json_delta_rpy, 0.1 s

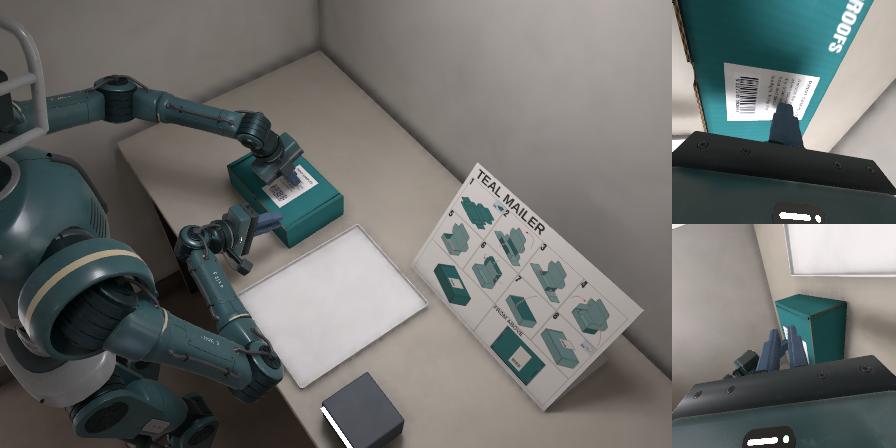R 458 -73 130, 92 -6 -39, -39 2 -92, 12. L 578 11 99, 34 -13 -93, 94 -4 35, 0. Base. Camera 32 -776 1234, 38 44 -81, 75 -67 -2

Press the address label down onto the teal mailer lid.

{"right": {"position": {"x": -1.3, "y": -3.3, "z": 0.9}}, "left": {"position": {"x": -0.2, "y": 0.2, "z": -2.5}}}
